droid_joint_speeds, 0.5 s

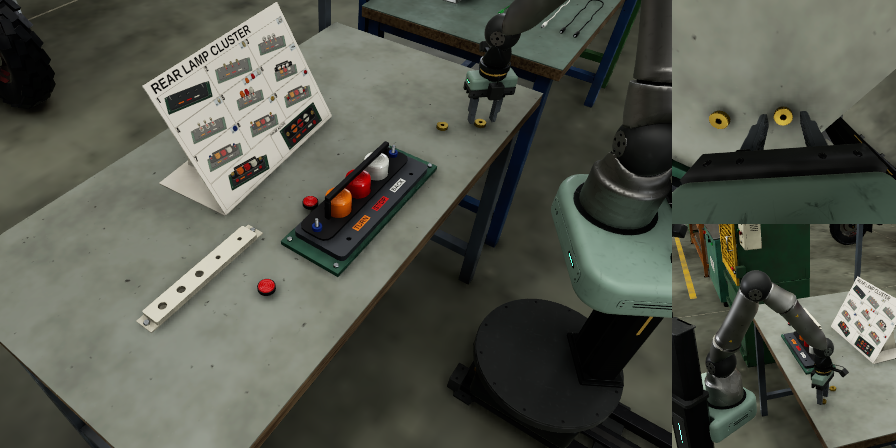R joints 87 24 40 129 -28 35 51, 278 -301 28, 0 0 -100, -98 -22 0, 46. Torso joints 462. Base. Camera 566 834 810, 5 -69 -73, -100 -7 1

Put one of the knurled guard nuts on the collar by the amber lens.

[-0.02, 0.07, -0.01, 0.01, -0.11, -0.04, 0.10, 0.58, -0.001, 0.000, 0.000, 0.000]
